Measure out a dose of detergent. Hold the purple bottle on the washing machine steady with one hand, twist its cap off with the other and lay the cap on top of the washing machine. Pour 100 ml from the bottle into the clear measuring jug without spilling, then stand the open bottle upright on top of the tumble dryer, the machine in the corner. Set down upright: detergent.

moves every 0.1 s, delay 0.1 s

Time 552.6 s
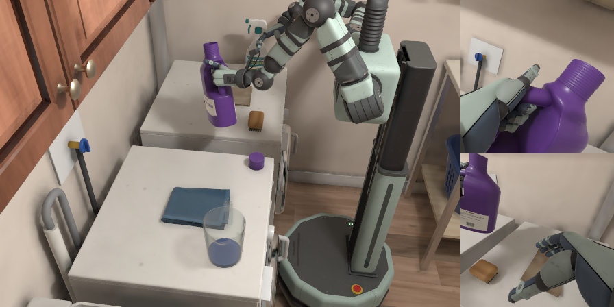C540 R539709668493571430401501510078t513493604i518584605m503585605r489585602e636681697 L484691594457527586590508542000t556421567i517472554m505474548r490475545e561620548

L505514533506499502500e457542500
L506514531506500503500e461547504
L506514530506500503500e469547509
L506513529507500503500
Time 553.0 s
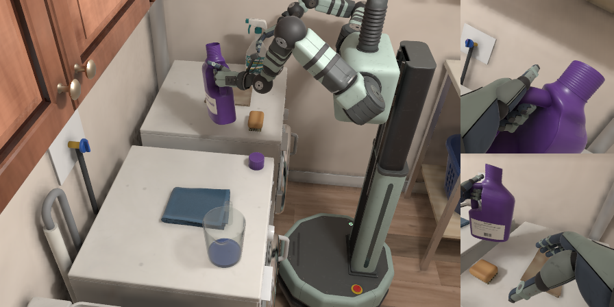C540 R539709668493571430401501510078t513493604i518584605m503585605r489585602e636681697 L484699609455517588589508544000t556421567i517472554m505474548r490475544e542635546

L506513527507501502500
L506510523506501502500
L506508519505500502500e489532511
L505504512504500502500e491526506
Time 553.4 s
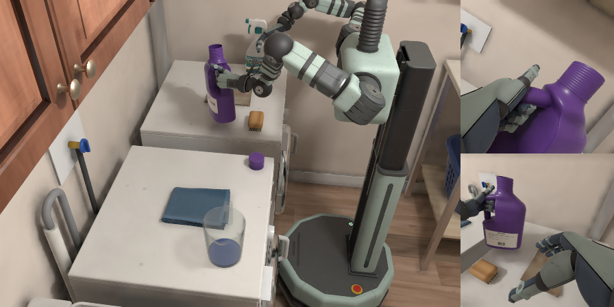C540 R539709668493571429401501510078t513493604i518584605m503585605r489585602e636682697 L486706621455508589589507544000t556421567i517472554m505474548r490475544e536650552

Re498498501 L503500506503500501500e496515507
L502496502e500505508
L503494500501501501500e500501506
L503494498501501501500e500500504
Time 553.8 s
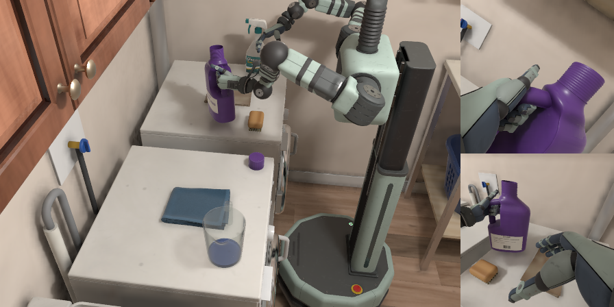C540 R539709668493571430401501510078t513493604i518584605m503585605r489585602e636681697 L486708624454504589589508545000t556421567i517472555m505474547r490475543e534657553

Le501501504
L502495498502500500500
hold
R502498498
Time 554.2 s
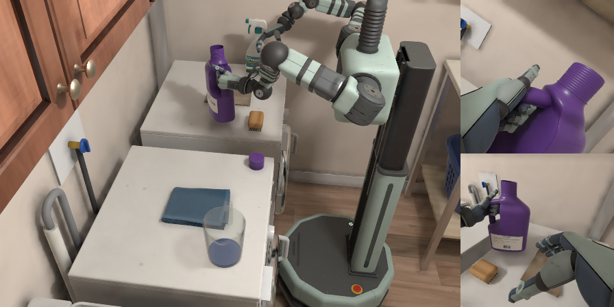C540 R539709668493571430401501510078t513493604i518584605m503585605r489585602e637681697 L486708624454502589589508545000t556421567i517472555m505474547r490475543e534657553

R503497497 L503495498501500501500
hold
hold
hold
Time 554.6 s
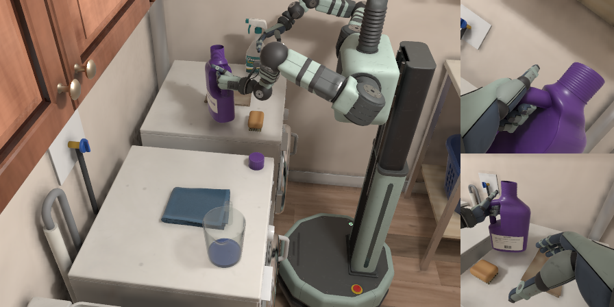C540 R539709667493571430401501510078t513493604i518584605m503585605r489585602e637681697 L486708624454501589589509545000t556421567i517472555m505474547r490475543e533658553

hold
hold
hold
hold
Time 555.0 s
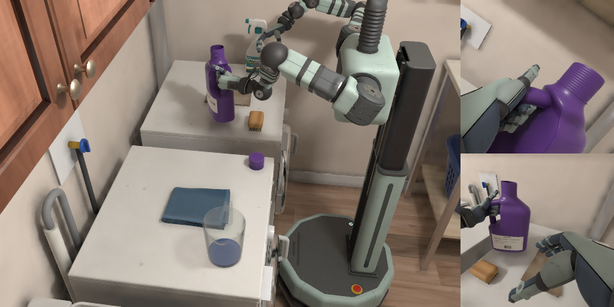C540 R539709667493571430401501510078t513493604i518584605m503585605r489585602e637681697 L486708624454501589589509545000t556421567i517472555m505474547r490475543e533658553

hold
L502497498502500500500
L502500497503500501500
L503506495505500502500
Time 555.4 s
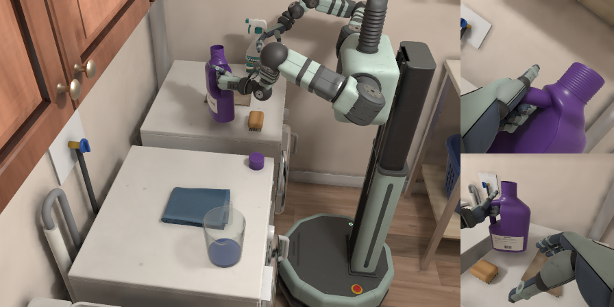C540 R539708667493571430401501510078t513493604i518584605m503585605r489585602e637681697 L486709624454500589589508545000t556421567i517472555m505474547r490475543e533658554

L503510494506500503500
L503511495506500503500
L503510496506500503500
L503507497
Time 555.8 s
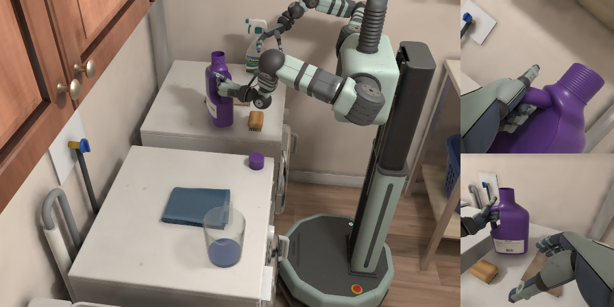C540 R539709667493571430401501510078t513493604i518584605m503585605r489585602e637681697 L486714622455493589588509546000t556421567i517472555m505474547r490475543e532664555

L503505497
L502503498
L502503498
L502503498502500500500
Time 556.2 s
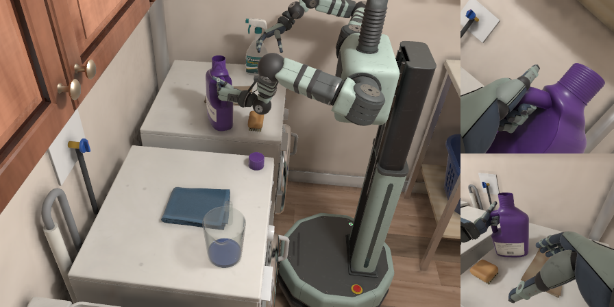C540 R539708667493571430401500510078t513493604i518584605m503585605r489585602e637681697 L486718622455490589588509546000t556421567i517472555m505474547r490475543e532668556

hold
L501504499
hold
hold
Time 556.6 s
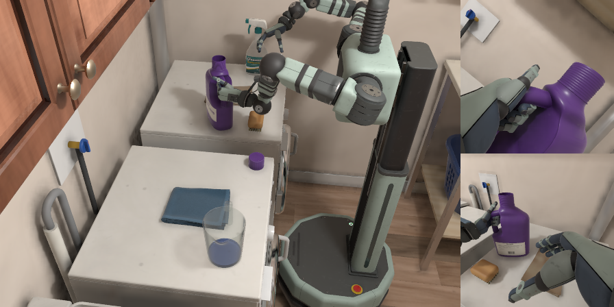C540 R539708667493571430401500510078t513493604i518584605m503585605r489585602e636681697 L486718622455490589588509546000t556421567i517472555m505474547r491475543e532669557

R500499498 L502503497
hold
hold
hold
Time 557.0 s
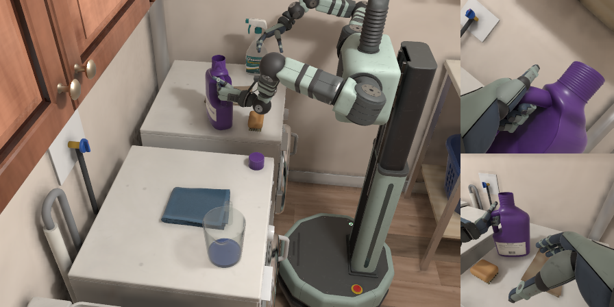C540 R539709667493571430401500510078t513493604i518584605m503585605r489585602e636681697 L486718622455490589588509546000t556421567i518472555m505474547r491475543e532668557

hold
hold
hold
hold
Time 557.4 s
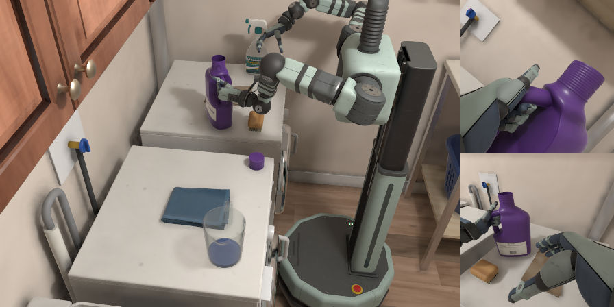C540 R539709667493571430401500510078t513493604i518584605m503585605r489585602e636681697 L486718623455489588588508546000t556421567i518472555m505474548r491475544e532669557

hold
hold
hold
hold
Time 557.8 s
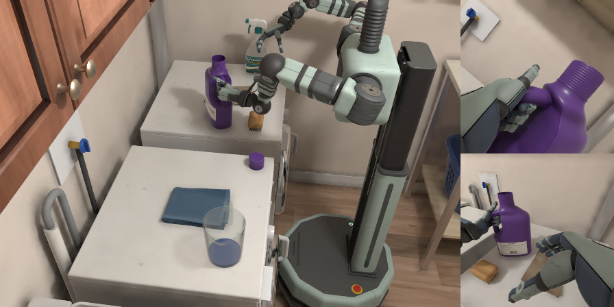C540 R539709667493571430401500510078t513493604i518584605m503585605r489585602e636681697 L486718623455489588588508546000t556421567i518471555m505474548r491475544e532669557

hold
hold
hold
hold
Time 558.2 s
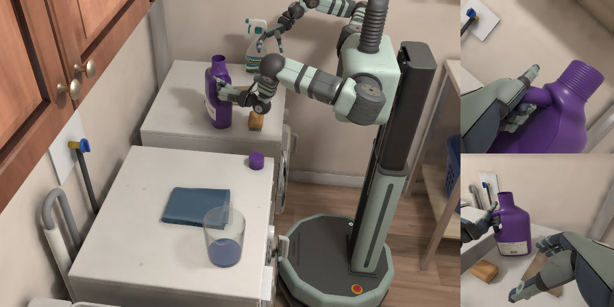C540 R539708667493571430401500510078t513493604i518584605m503585605r489585602e636681697 L486718623455489588588508546000t556421567i518471555m505473548r491475544e532669557

hold
hold
hold
Le498500497
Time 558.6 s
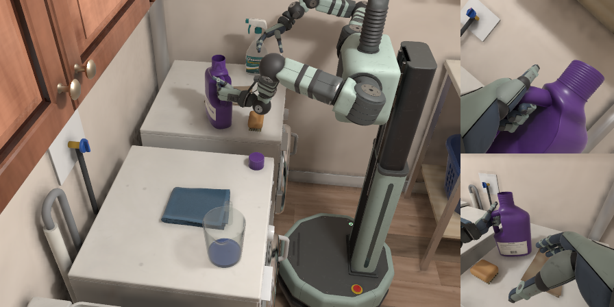C540 R539708667493571430401500510078t513493604i518584605m503585605r489585602e636681697 L486718623455489588588508546000t556421567i518471555m505473548r491475544e532669557

Le496499495
L502504495e497499494
Le497500495
Le498500494
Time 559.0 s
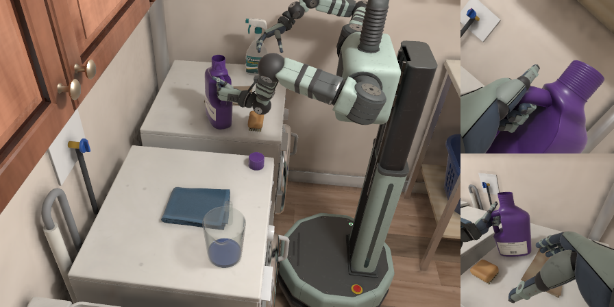C540 R539708667493571430401500510078t513493604i518584605m503585605r489585602e636681697 L486718622454489588588508547000t556421567i518471555m505473548r491475544e531668555

hold
hold
L503505496499501500500i501499494m499497494r499496495e498503498
L503503496i500496507m499496509r500497509
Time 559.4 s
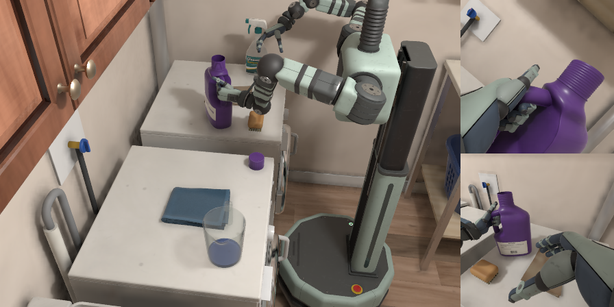C540 R539709667493571430401500510078t513493604i518584605m503585605r489585602e636681697 L486718623455489588588508546000t556421566i518471555m505473548r491475544e530667553

L502501496i501483525m499486530r500488529
L501500497i502463533m499463544r499467542
Li502461525m500455535r498458535
L502499499i502469511m500461519r498472516
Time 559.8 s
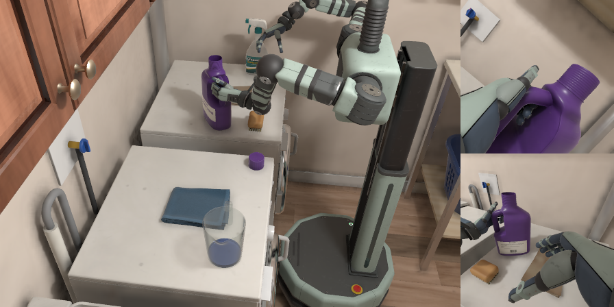C540 R539708667493571430401500510078t513493604i518584605m503585605r489585602e636681697 L486718622455489589588508546000t554420567i519450584m504456583r490458580e530667552

Li500486502m500478506r499488504
L501501501i500499500m500488502r500496501
Lr500497501
Li500503499m500497501
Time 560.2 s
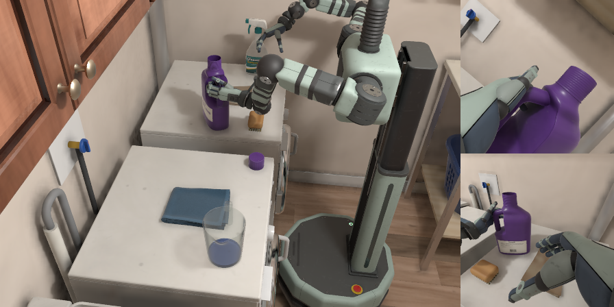C540 R539708667493571430401500510078t513493604i518584605m503585605r489585602e636681697 L486717622455489589588509546000t554419567i520430589m504424593r489436589e530667552

L502502499m500501501
L502501498m500503501r500499500
L502501498m500504501
L502501498m500505500
